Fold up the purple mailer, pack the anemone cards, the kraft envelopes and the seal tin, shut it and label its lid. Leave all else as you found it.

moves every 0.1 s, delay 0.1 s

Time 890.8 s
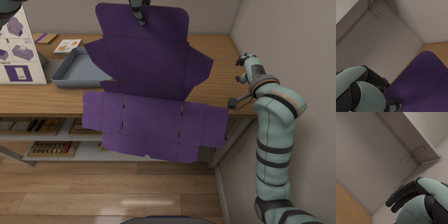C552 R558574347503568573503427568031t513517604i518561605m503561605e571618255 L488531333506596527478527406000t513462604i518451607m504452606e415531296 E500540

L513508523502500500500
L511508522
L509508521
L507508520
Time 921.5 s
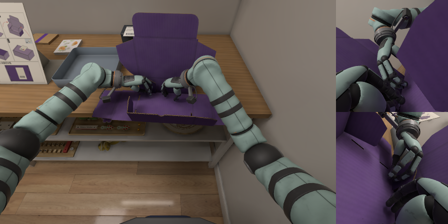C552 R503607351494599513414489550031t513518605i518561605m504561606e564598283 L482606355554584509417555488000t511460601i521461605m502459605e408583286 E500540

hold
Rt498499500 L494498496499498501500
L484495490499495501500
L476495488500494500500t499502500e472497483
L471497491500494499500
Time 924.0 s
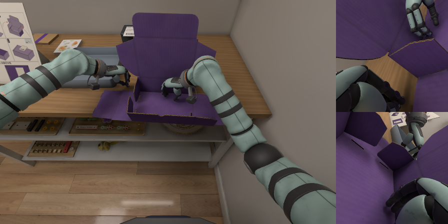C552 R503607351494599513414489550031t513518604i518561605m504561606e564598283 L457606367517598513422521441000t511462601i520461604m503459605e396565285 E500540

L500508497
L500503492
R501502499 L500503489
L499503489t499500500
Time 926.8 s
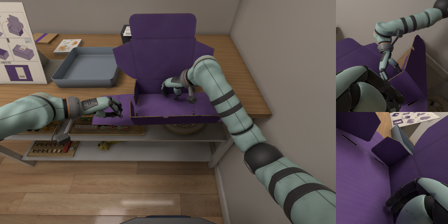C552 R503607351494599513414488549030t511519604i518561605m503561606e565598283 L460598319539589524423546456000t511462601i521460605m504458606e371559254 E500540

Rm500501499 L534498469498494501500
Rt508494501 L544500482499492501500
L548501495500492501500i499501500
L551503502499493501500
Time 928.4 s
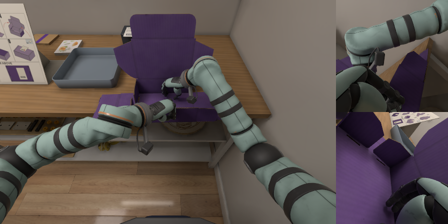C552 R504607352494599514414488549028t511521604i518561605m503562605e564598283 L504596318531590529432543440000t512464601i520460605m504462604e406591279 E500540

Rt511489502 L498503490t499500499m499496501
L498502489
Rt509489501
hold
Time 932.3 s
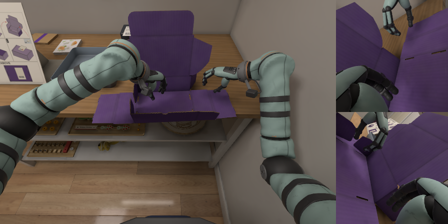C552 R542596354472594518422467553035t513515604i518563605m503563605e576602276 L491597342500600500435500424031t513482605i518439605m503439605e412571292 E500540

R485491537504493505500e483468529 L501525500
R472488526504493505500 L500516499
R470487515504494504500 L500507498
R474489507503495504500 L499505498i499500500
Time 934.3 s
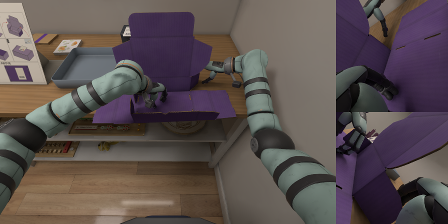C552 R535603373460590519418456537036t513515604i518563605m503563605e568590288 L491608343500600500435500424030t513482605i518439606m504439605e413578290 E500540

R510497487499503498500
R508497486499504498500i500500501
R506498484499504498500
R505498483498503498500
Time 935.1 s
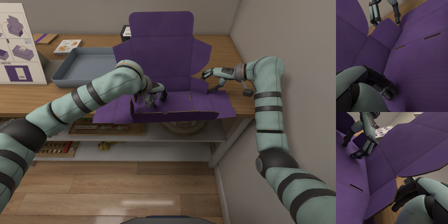C552 R542602360467592519420462545036t513515604i518563606m503563605e573601278 L491608343500600500435500424031t513482604i518439605m503439605e413578290 E500540

hold
Lt501500500i499500500
Ri500501500 Lt501492499i500504500m500502500
Lt501486497i500508499m500504499
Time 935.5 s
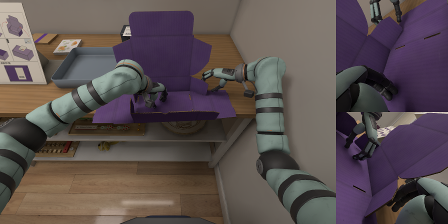C552 R542602359467593518419462545035t513515604i518562605m503563605e573601278 L491608343500600500435500424031t513482604i518439605m503439605e413578290 E500540

R497498499501498502500t500505500i500496500m500495500 Lt502482496i500510498m500506499
R490497497503495506500 Lt501489497
R486497493504493508500m500495500 Lt499512502i500498501m500497501
R485498487504493509500t499504500i500496500m500495500 Li500494502m500495501
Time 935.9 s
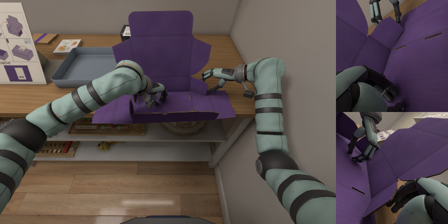C552 R540601359462591519419458542029t513518604i517560605m503560605e572601277 L491608343500600500435500424010t514467601i518444604m503444604e413578290 E500540

R488499487503495507500t499504500i500496500m500495500 Lt499513503i500492503m500494502
Rt500504500m500495500 Lt499509502i500491502m501494502
R499500499t500504500i500496500m500495500 Lt500508502i500491502
Rt500504500m500494500 Li500491501
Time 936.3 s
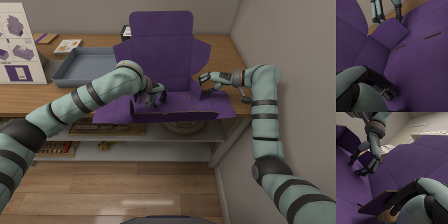C552 R535601355453586520421449534019t513523604i517555605m503554605e571605275 L491608343500600500435500424025t513479604i518443605m503439605e413578290 E500540

R500499500t500504500i500496501m500494500 L500499500500500500500t500507501i500491501
Rt500504500i500496501m500494500 Lt499507501i500491501
Rt500505500i500495500m500494500 Lt499506500
Rt500505500i500493500m500495500 Lm499499500
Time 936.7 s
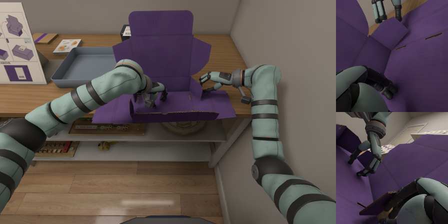C552 R535601355453586520421449534009t513527604i517551606m503547606e571604275 L491608343500600500435500424035t513484605i518435606m504437606e413578290 E500540

Rt500505500i501493500 Lt499502500i500499500
Rt500505500i501494499 L500502499t500498500m499500500
R500500499t500505500i500496499 L499505499t500496500i500501500m500501500
R497502496501499501500t500502499i499497499m501499499 L499507499t501495499i500502500m500501500
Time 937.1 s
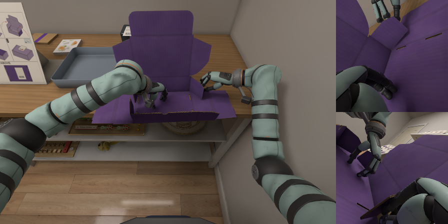C552 R535601355453586520421449534000t513533605i518543606m503542606e571604275 L491608343500600500435501424039t512487605i518434606m503437606e413578290 E500540

R491503491501497502500t501514494i499490496m501495497 L499507499t501494499i500503500
R485503488501495503500t503523488i498483492m501492495 Lt501493499i500504499m500502500
R481502490501495502500t502515494i499489496m500495498e499504496 L499507499499499501500i500505500
R479502493500495501500t501504499i499496499m500499500e501501499 Lt501493500i500506500m500502500
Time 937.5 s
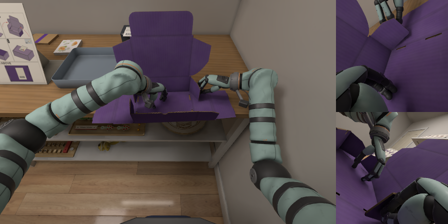C552 R531602352450584519421446530000t512537603i518541605m504540604e569607273 L491608344501600501435501424037t512486604i517434606m503437606e413579290 E500540

R479501496500495500500t501500500i499499500m500501501 Li500506500m500503500
R478500500500495500500t501500500i498500500m500501500 Lt500496500i500506499
R479499503500495500500t500501499e497493509 Li501506499
R481499506500496500500t500502499i500498499e500490510 Li501507499
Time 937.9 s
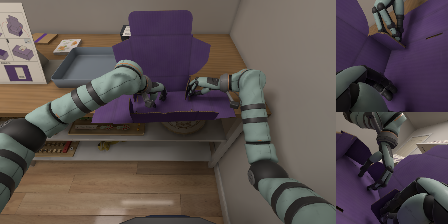C552 R522603350448584516419446524000t512535604i518542605m504540605e568606274 L491608344501600501436501423031t513481605i517436606m503439605e413579290 E500540

R484500509500497500500i500498499 Li500506499m500499500
R486500510500497500500 Lt500498500
R486501511500497500500 Lt500499500i500501500
R488500510500498500500m500499500e495489512 Li500497501
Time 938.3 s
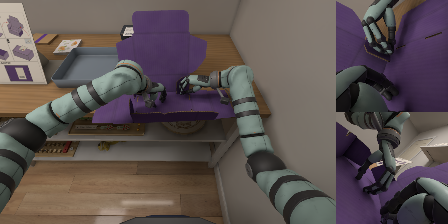C552 R515604354447584512418446519000t512535604i519542605m503541604e566602279 L491608344500600500436500423027t513480604i518443605m503439605e413578290 E500540

R494499506 Li500496501
Lt500501500m500501500
Li500495501
Li500494501m500501501
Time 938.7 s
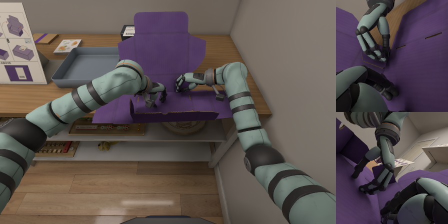C552 R512604356447584511418446518000t512535604i519542605m503540605e565599281 L491608343500600500436500423027t513480604i518443605m503439605e413578290 E500540

Lt500502501i500493501
Li500492501
Lt499502501
Lt499503501i499494501
hold
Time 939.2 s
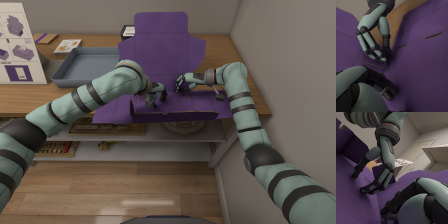C552 R512604356447584511418446518000t512535604i519542605m503540605e565599281 L491608343500600500436500423029t513480605i517438605m503439605e413578290 E500540

Rt501503499
Lt499504500
Li500496500
Lt499505500m501500500
R503499497
R511498490500502500500e514507491
R519496485500504500500 Lt499505501i500496501
R526496485500506500500 Li500497501
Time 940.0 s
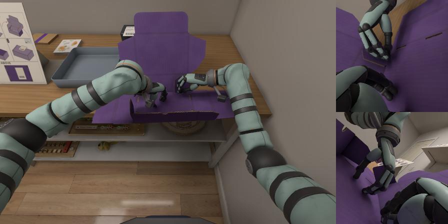C552 R514604354447584512418446519000t512535603i519542605m503540605e568601279 L491608343500600500436500423030t513481604i517438605m504439605e413578290 E500540

R529497490500506500500
R529498498500506499500 Lt499506501i501497501
R528496504499505497500
R524492509497504495500 Lm499499501
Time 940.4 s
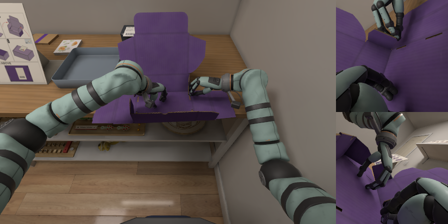C552 R526602351449584517420446526000t512535603i519542605m503540605e576605273 L491608344500600500436500423029t513481604i517438605m504440605e413578290 E500540

R517490510497503494500 Lt498507501
R508493505499502496500
hold
hold
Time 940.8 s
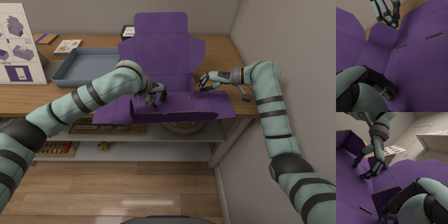C552 R534600354456588517418453532000t512535603i519542605m503540605e581601275 L491608344500600500436500423029t513481604i518439605m504440605e413578290 E500540

Li501497501m500498501
Lm500498500
R499500500 Lt498508500
R498500501
hold
R499499500 Lm500501500
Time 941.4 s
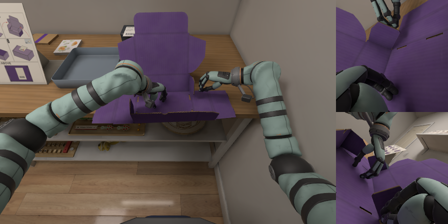C552 R534600354456588517418453532000t512535603i519542605m503540605e581601276 L491608344501600500436501423033t512485605i518439606m503438605e413578290 E500540

Lt499502501i500497500
hold
Re494501502 Lt500501501
Re487503502 Lt500501500
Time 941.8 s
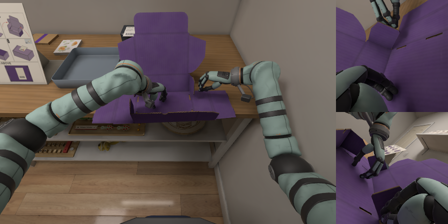C552 R534600354456588517418453532000t512535603i519542605m503540605e581601276 L491608344500600500436500423034t512486605i518438605m503439605e413578290 E500540

Re482504503 Lt500499500i500498500
hold
Rt500502499 Lt501498500i501499501
hold
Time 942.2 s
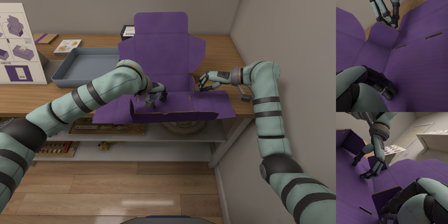C552 R534600354456588517418453532000t512535603i519542605m503540605e576602276 L491608343500600500436500423035t512486605i518438605m503439605e413578290 E500540

Lt501497500
hold
Lt501496500
R500492500499500497500t500501500i499500500m500502500 Li499500500
R501479502497500492500t500492501i500508501m500511501 Lt501495500i499500500
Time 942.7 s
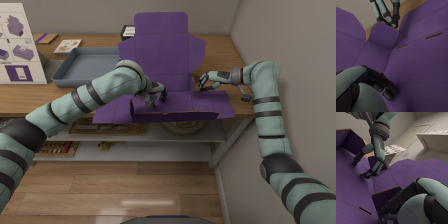C552 R534600354456588517418453532000t512535603i519542605m503540605e576602276 L491608344500600500436500423034t512485605i518438606m503439605e413578290 E500540

R499471503497498488500t500483501i502518501m500515501e506474521
R496469503498496485500t500481500i500522500m500516500e503469524 Lt502494499i500501500
R493473502501493484500t501487500i499514499m500514500e500469523
R490480501503490486500 Lt502493499
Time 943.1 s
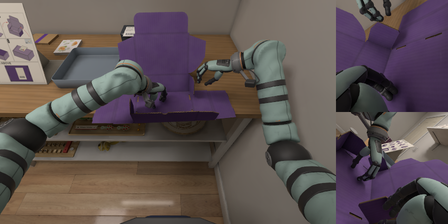C552 R534589355471595513410469530021t512522604i519557606m503554605e578592284 L491608343500600500436500423034t512485605i517438606m503439605e413578290 E500540

R488486500505488488500 Lt502494499
R487489500506487489500m500502500 Lt502494499i500501500
R486491500507486489500 Li500502500m500499500
R486493500507486490500
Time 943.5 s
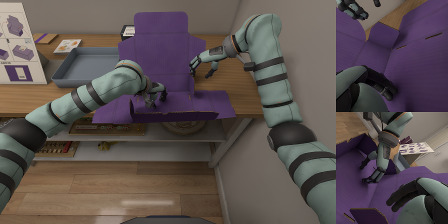C552 R529583355488598516402486512035t513515604i518563605m503563605e576582291 L491608343500600500436501423030t513481604i518438605m504440605e413578290 E500540

R488501502506488491500 Lt501498500
R491513504504492493500
R495520505503495496500 Lt500500501
R498521505
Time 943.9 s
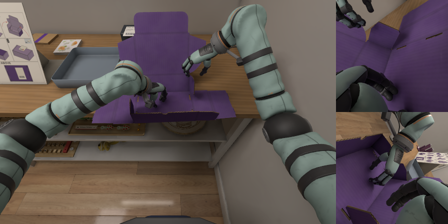C552 R525584356498597523400499494035t513515604i518563605m503563605e572579293 L491608343501600501436501423027t514479604i518438605m504439605e413579290 E500540

R499520505 Lt500502500
R500519505 Lt500502500
R500514503 Lt500503501i501502500
R500506501 Lt500503501
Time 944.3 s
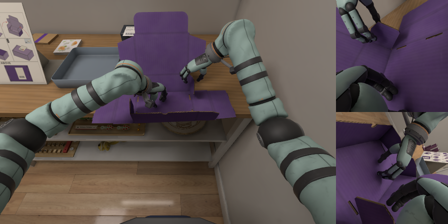C552 R524594359499597524400501492035t513515604i518563605m503563605e570582292 L491608343501600500436501423028t514479604i518439605m504439605e413578290 E500540

Lt499504501
Lt499505501i500502500
hold
Lt498506501
hold
Lt498507501
Lt498508501
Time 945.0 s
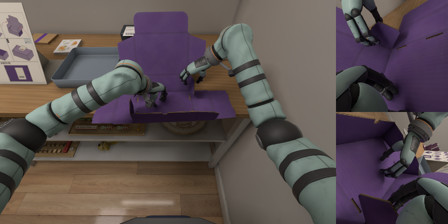C552 R524595359499597525400501492035t513515604i518563605m503563605e569583292 L491608343500600500436500423028t514480604i518439605m504439605e413578290 E500540

hold
Lt497509501
hold
Rt500503500i500498500m500497500 Lt497510501
Rt500505500i500496500m500495500
Ri500496500m500495500 Lt497511501i500501501
Rt500504500i500496500m500495500
Rt500503500i500496500m500495500
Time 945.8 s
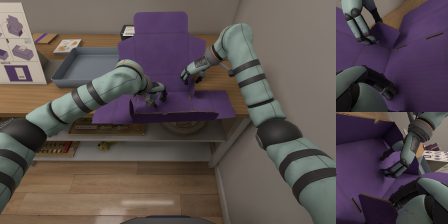C552 R524595359499597525400501492027t513519604i518559605m503558605e569583291 L491608343500600500436500423029t513481605i518440606m504439605e413578290 E500540

Rt500503500i500496500m500495500 Lt497509500
Rt500503500i500496500m500495500
Rt500503500i500496500m500495500
Rt500504500i500496500m500495500 Lt499504500
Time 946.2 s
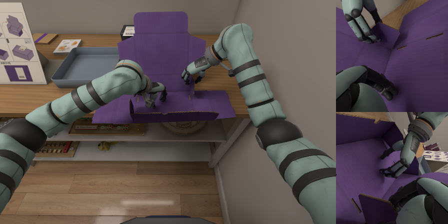C552 R524595359499597525400501492018t513523604i518554605m503552605e569583292 L491608343501600500436501423035t511487605i518440606m504439605e413578290 E500540

Ri500496500m500495500 Lt500502500i500500499
Rt500504500i500496500m500494500 Lt500501500
Rt499504500i500495500m500494500 Lt501500500
Rt499504500i500495500m500495500 Lt501499500
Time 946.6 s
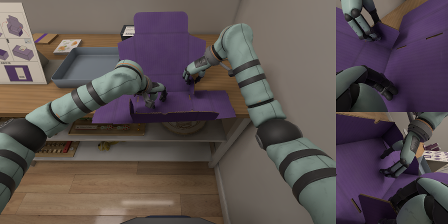C552 R524595359499597525400501492008t513527604i518550605m503546606e569583292 L491608343500600500436500423036t511488605i518439605m504439605e413578290 E500540

Rt500504500i500495500 Lt501498500
Rt500504500i500495500 Lt502497500m500501500
Rt501507498i500496498m500496498 Lt502496500
Rt503521491i499487493m501491495 Lt502495500
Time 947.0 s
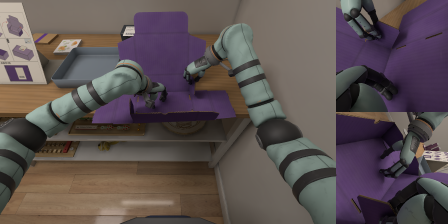C552 R524595359499597525400501492001t513530605i518544606m503543606e570583292 L491608343500600500436500423036t511487604i518438605m504438605e413578290 E500540

Rt505533480i498480487m501486491
Rt505535477i498478486m501484490 Lt503494500
Rt505535478m501483490 Lt503493500i500502501
Lt503492500i500503501
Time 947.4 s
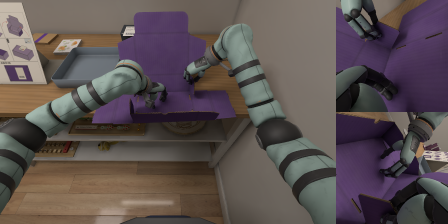C552 R524595359499597525400501492000t513533603i518542604m504543605e570583292 L491608343500600500436500423036t511487604i518438605m504438605e413578290 E500540

Lt504491500m500501501
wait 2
Lt502494499m500500499
Li500503499m500499499
hold
Li500503499
R501499499501500500500 Lt501497500
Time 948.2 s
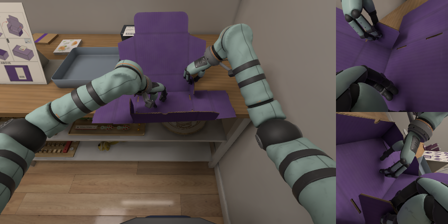C552 R524595359499597525400501492000t513533604i517542604m503542606e570583292 L491608343501600500436501423029t514480604i518438605m504439605e413578290 E500540

R501501494505499500500e499511494 Lt501498500
R499503489510497499500 Li499504500
R497504487513494498500 Lt500499500
R495506488513491497500
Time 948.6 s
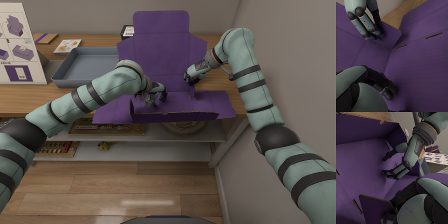C552 R524596357499595532401502490000t513533604i517542604m503542606e570588289 L491608343500600500436500423029t514480604i518438605m504438605e413578290 E500540

R493506490511488496500 Li500504500
R492507492510487494500 Lt501500500i500504500
R492510495509489494500t503535477m501488491
R493511496507491495500
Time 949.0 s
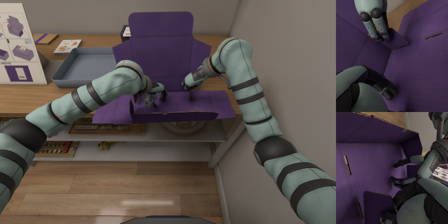C552 R521598353498587549404511475000t515533604i517543604m504538604e570594285 L491608344500600500436501423029t513481604i517439605m504438605e413579290 E500540

R496509498t501534478i498475485m501491494 Lt500501500
R498507500500498499500
Rt502534478
Lt500501500i501504499
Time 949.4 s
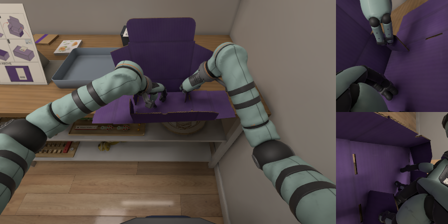C552 R520600353497583556407518469000t517534603i517544605m504536602e570596284 L491608344501600501436501423029t513481604i517439605m504438605e413579291 E500540

L498505499t500502500
L498497499t500502501
L498486498501500500500
L498471495506498496500i500501500
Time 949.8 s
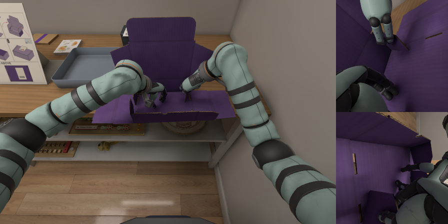C552 R519600352497583555407518468000t518534603i517543605m504535602e570595284 L491607343500600500436500423029t513482605i518442605m504438605e413578290 E500540

L497462491510495493500i500497501
L496459488512494491500
L496462485512494491500
L500477474510493492500
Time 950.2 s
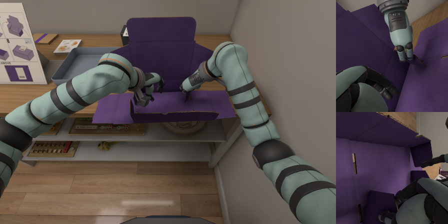C552 R520600352497583556407518468000t519534603i517543605m504535602e570595284 L490591340510598516443519420031t513483605i518440605m504438605e407575289 E500540

L504493462507493494500
L507504456505494497500
L509510457504494498500
L509515472502495499500
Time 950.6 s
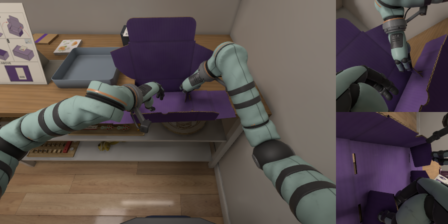C552 R520600352497583555407518468000t519534603i517543605m504535602e570595284 L492589324516595528453532418031t513483605i518440606m504438605e404579285 E500540

L507518491501497499500t501500500
L505517506
L503516515t503494500
L502510517t501491499
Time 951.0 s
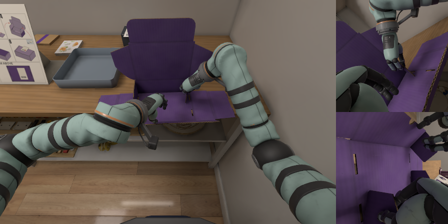C552 R519600353497583556407518468000t519534603i517543604m504535602e570595285 L494594321515594530457534417035t513487605i518440606m504438605e407585285 E500540

L500499511t500497500
L500496508t499499500
L500497508
L500498505t499500500
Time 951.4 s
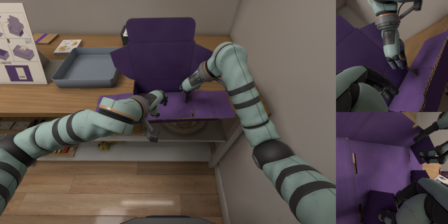C552 R519600352497583555407518468000t519534603i517543605m504535602e570595284 L494594325516594530456534417030t513482605i518440606m504438605e407585284 E500540

L500499501
L499499493
L497498486500501500500
L493490484501504499500
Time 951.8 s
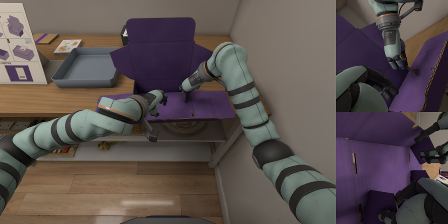C552 R519600352497583555407518468000t519534603i517543605m504535602e570595284 L494594324516594531456535417030t513482605i518440606m504438605e407585284 E500540

L488482485503508498500
L481477487504513497500
L473478488504516497500
L461489488505517496500
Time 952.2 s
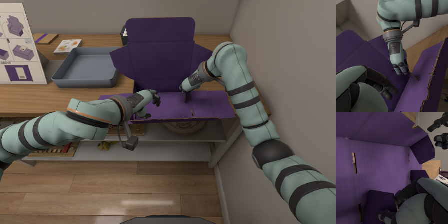C552 R519600352497583555407518468000t519534603i517543605m504535602e570595284 L487586317524592532446540426030t513482605i518440606m504438605e397581279 E500540

L452502489505517495500
L448508489505517494500
L450509490504516494500
L463507495504511495500
